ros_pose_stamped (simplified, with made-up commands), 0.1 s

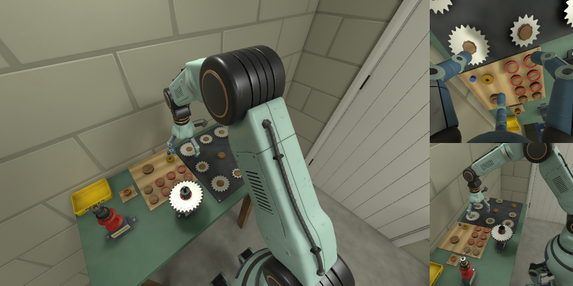R 518 -22 108, -1 0 -100, -69 73 1, 101, tips 0 -59 146, 50 29 146, -51 29 147. Base. Camera 39 163 645, 57 -40 -71, -58 -82 0
pose: {position: {x: 0.5176, y: -0.0221, z: 0.1083}, orientation: {x: 0.370, y: -0.929, z: -0.002, w: 0.006}}
gripper: {position: 0.1011}
thumb: {thumb_x: 0.0000, thumb_y: -0.0588, thumb_z: 0.1462}
index: {index_x: 0.0505, index_y: 0.0293, index_z: 0.1463}
middle: {middle_x: -0.0508, middle_y: 0.0291, middle_z: 0.1466}
base: {forward: 0.0000, left: 0.0000, turn_left: 0.000}

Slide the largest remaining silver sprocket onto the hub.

pose: {position: {x: 0.5545, y: -0.0410, z: 0.0792}, orientation: {x: 0.362, y: -0.932, z: 0.002, w: 0.004}}
gripper: {position: 0.1014}
thumb: {thumb_x: 0.0000, thumb_y: -0.0588, thumb_z: 0.1461}
index: {index_x: 0.0504, index_y: 0.0296, index_z: 0.1464}
middle: {middle_x: -0.0504, middle_y: 0.0298, middle_z: 0.1465}
